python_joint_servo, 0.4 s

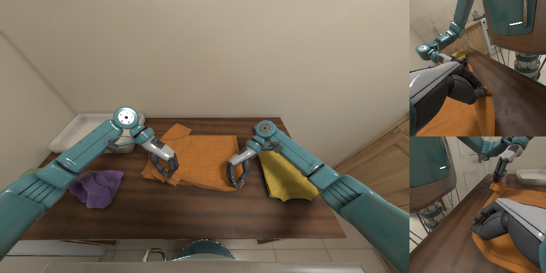R joints 46 28 -46 78 100 -100 -36, 353 -126 854, -71 0 -71, 0 100 0, 0, tips 16 46 121, 23 56 125, 3 53 124. L joints 49 37 -45 99 98 -93 -44, 371 137 903, -34 0 -94, 16 99 -6, 0, tips 18 -45 121, 21 -59 125, 5 -53 123. Torso joints 301. Base. Head 0 49. Camera 149 0 1354, 66 0 -75, 0 -100 0
right.servo_j([0.805, 0.483, -0.811, 1.365, 1.742, -1.741, -0.631])
right.gripper.move(0.000)
right.move_thumb(0.016, 0.046, 0.121)
right.move_index(0.023, 0.056, 0.125)
right.move_middle(0.003, 0.053, 0.124)
left.servo_j([0.852, 0.643, -0.782, 1.732, 1.702, -1.622, -0.769])
left.gripper.move(0.000)
left.move_thumb(0.018, -0.045, 0.121)
left.move_index(0.021, -0.059, 0.125)
left.move_middle(0.005, -0.053, 0.123)
torso.move(0.301)
base.move(0.000, 0.000, 0.000)
head.move(-0.001, 0.849)

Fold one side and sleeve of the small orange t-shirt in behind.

right.servo_j([0.799, 0.486, -0.811, 1.372, 1.741, -1.737, -0.630])
right.move_thumb(0.020, 0.073, 0.106)
right.move_index(0.019, 0.032, 0.113)
right.move_middle(0.004, 0.044, 0.119)
left.servo_j([0.810, 0.668, -0.781, 1.792, 1.693, -1.597, -0.754])
left.move_thumb(0.020, -0.072, 0.106)
left.move_index(0.019, -0.034, 0.113)
left.move_middle(0.005, -0.046, 0.119)
head.move(0.001, 0.850)
